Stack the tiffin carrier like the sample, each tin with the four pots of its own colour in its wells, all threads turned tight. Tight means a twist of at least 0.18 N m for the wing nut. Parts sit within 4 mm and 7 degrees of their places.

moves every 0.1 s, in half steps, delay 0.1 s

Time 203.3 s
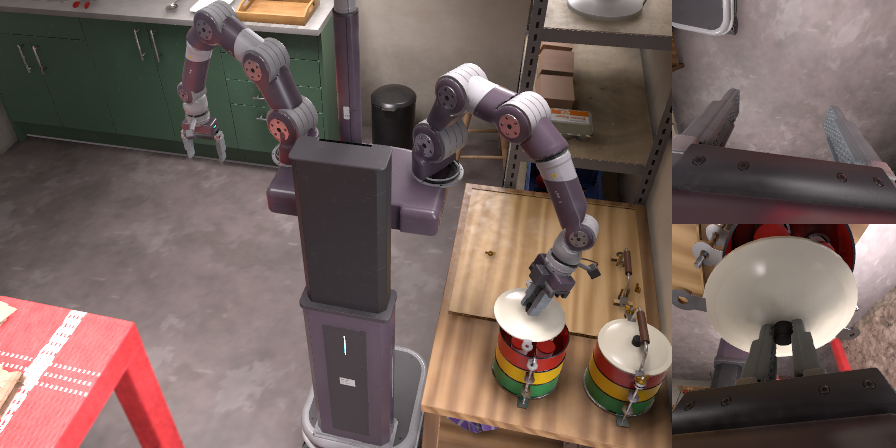C542 R598798495465593491525500403021e588692534 L387790650500600500404499527094e418675630

hold
hold
hold
R504498502
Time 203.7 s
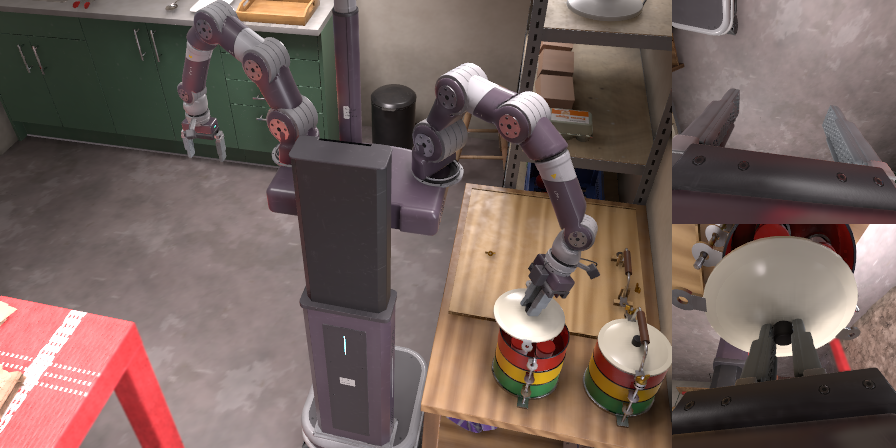C542 R597798495465593491525500403021e588692534 L387790651500600500404500527094e418675630

R504498504
hold
hold
hold
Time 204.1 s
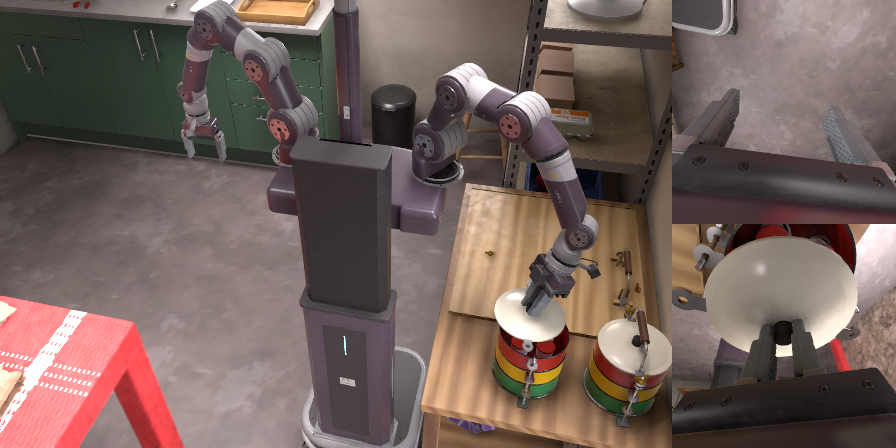C542 R598798495465593491525500403021e589692535 L387790651500600500404500527094e418675630

R515502491
R525508482502502498500
R523518484
R515522491
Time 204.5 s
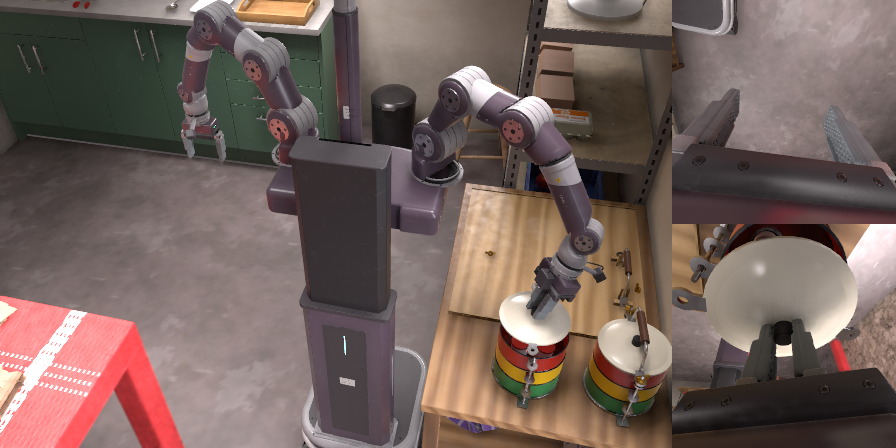C542 R601800492466594493524501403021e591695532 L387790651500600500404500527094e418675630

R506516498
hold
hold
hold
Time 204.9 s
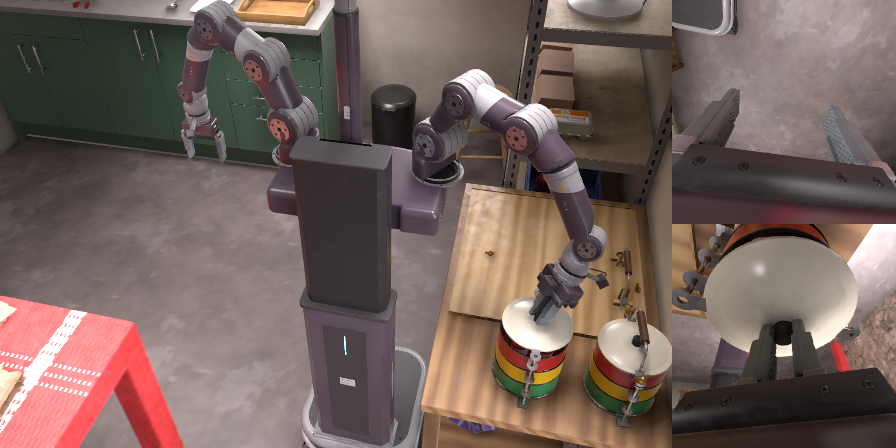C542 R602802492466594492524501403021e592697531 L387790650500600500404499527094e418675630

hold
R502500500
R502502500
R500504502
R500508502
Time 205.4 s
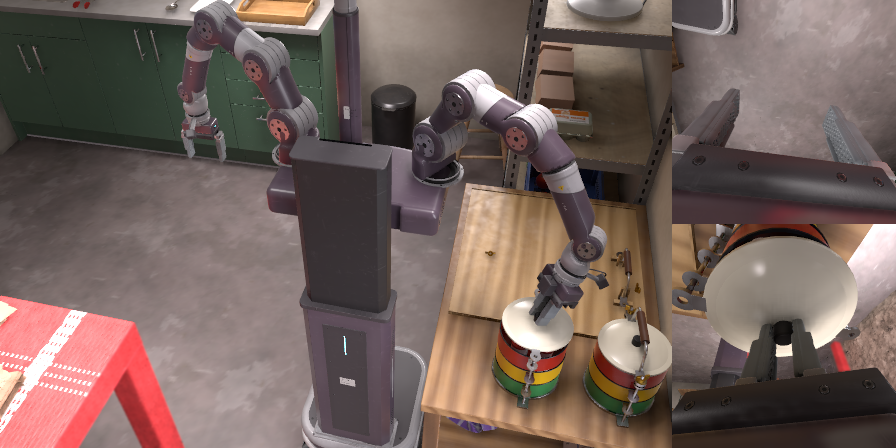C542 R602803492466594492524501403021e592697531 L387790651500600500404499527094e418675630

R500510502
R500508502
R502508502
R502508502
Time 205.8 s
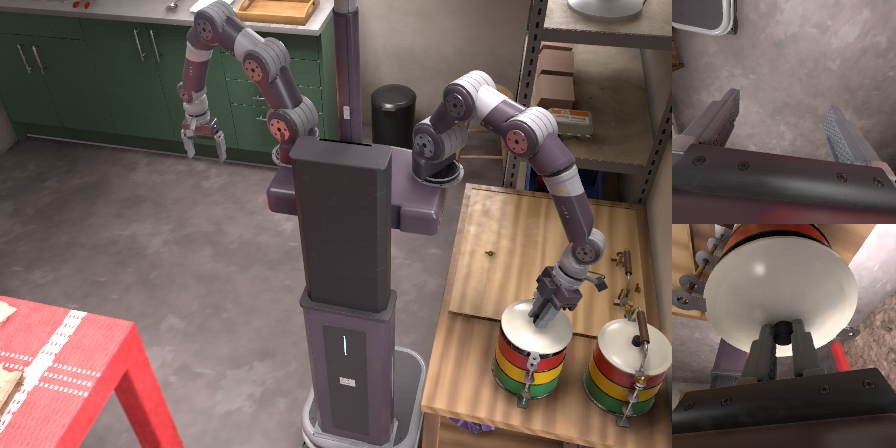C542 R602805492466594492524501403021e592699531 L387790651500600500404500527094e418675630

R500508502
R500510502
R500510502
R500508502
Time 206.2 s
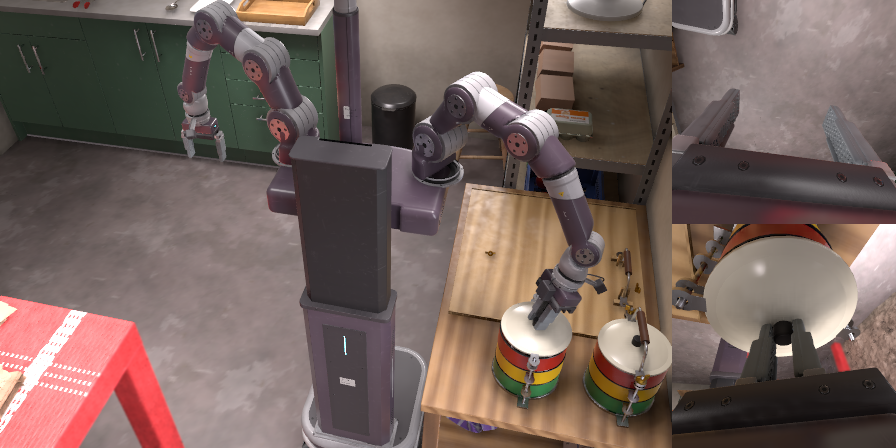C542 R602808492466594492524501403021e593701530 L387790651500600500404500527094e418675630

hold
hold
hold
R502502502
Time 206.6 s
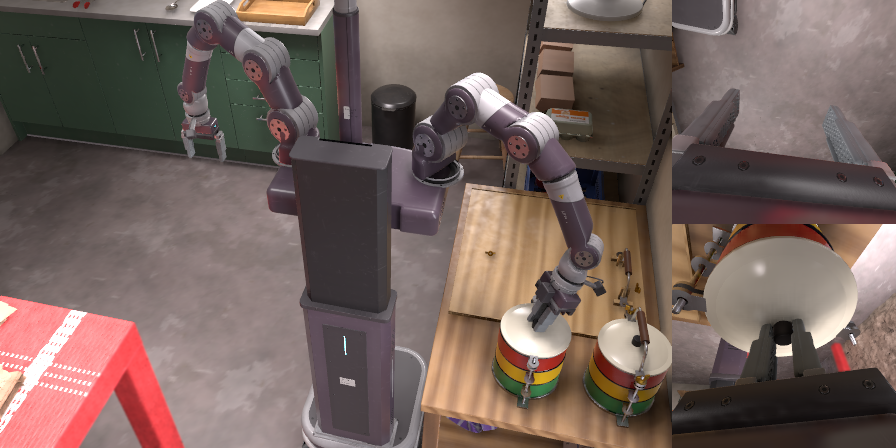C542 R602809492466594492524501403021e593701530 L387790651500600500404499527094e418675630

R502506502
hold
hold
hold
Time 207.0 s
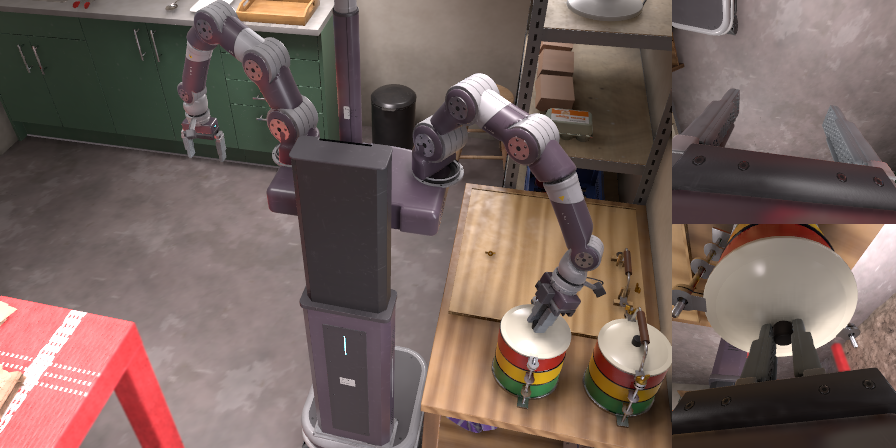C542 R602810492466594492524501403021e593702530 L387790651500600500404499527094e418675630

R500498502500500500519
hold
hold
hold
R504486504
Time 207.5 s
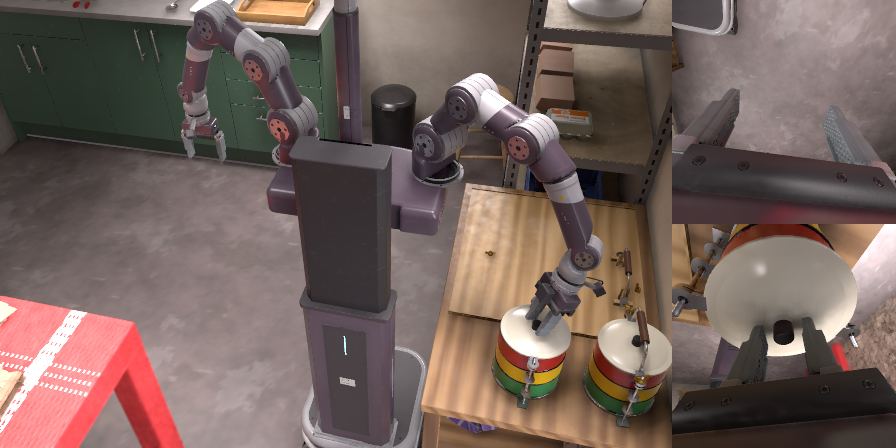C542 R602809492466594492524501403040e593702530 L387790651500600500404500527094e418675630

R509462509500498500500
R528462526498490500500
R558490552496478500500
R581516572496470498500
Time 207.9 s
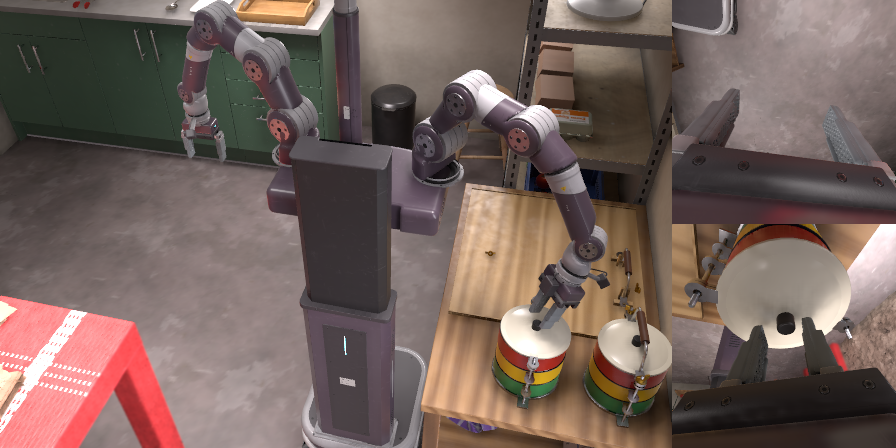C542 R605804494467594490528500404040e594697533 L387790650500600500404499527094e418675630

R590526579494468498500
R592528579494468498500
R588528579496468496500
R589528577496468496500
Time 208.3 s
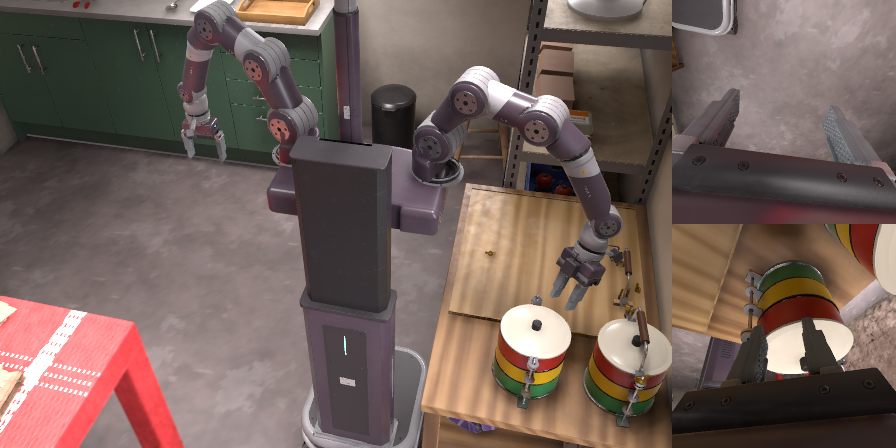C542 R624808510471593479549496413040e604701545 L387790651500600500404500527094e418675630

R589528577496468496500
R592528579496466496500
R592528579494466496500
R592528581494468496500
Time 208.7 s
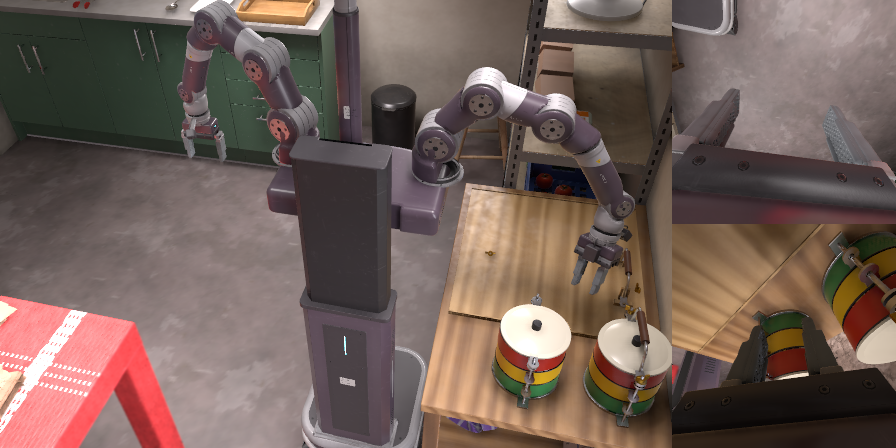C542 R646815528480593468571491430040e615710560 L387790651500600500404500527094e418675630

R592528581496468496500
R592528579496466496500
R591528577494466496500
R590526579494466494500
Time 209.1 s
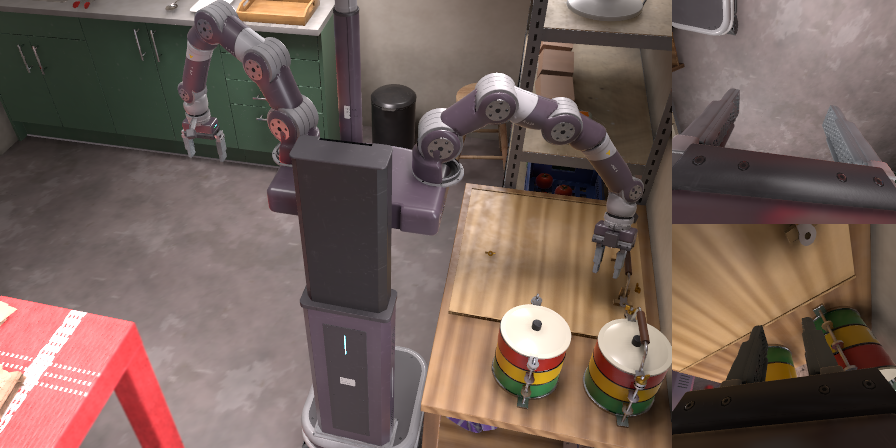C542 R665821545490592461585487449040e623722572 L388790651500600500404500527094e418675630

R587526577496468494500
R575522566496472496500e527552542 Le500500502
R558516550498478498500e524538532 Le498500500
R538510531498486498500e513526519 Le498500500
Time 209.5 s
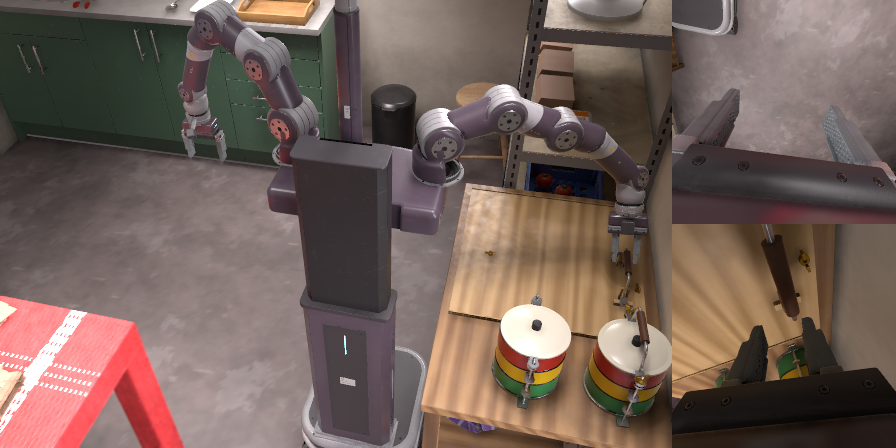C542 R683827560501590457594484469040e628733582 L388790651500600500404499527094e418675630

hold
R504500500
R500498498
hold
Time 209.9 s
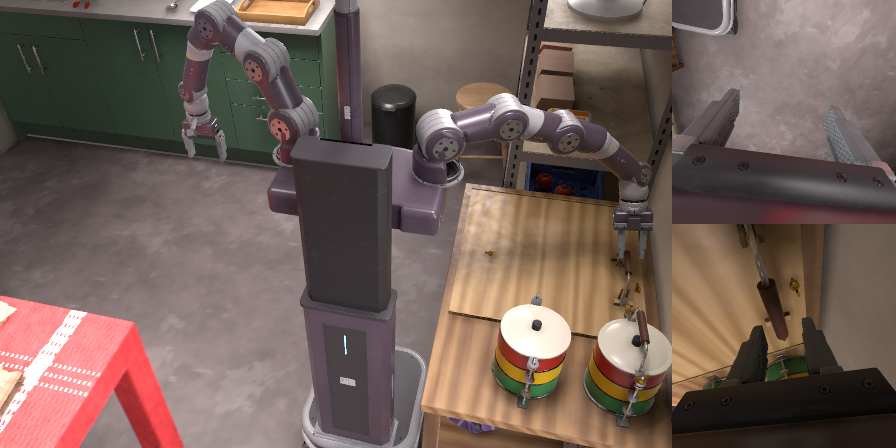C542 R686828562503590456595483473040e629735583 L388790651499600500404499527094e418675630

hold
hold
R498498498
hold
hold
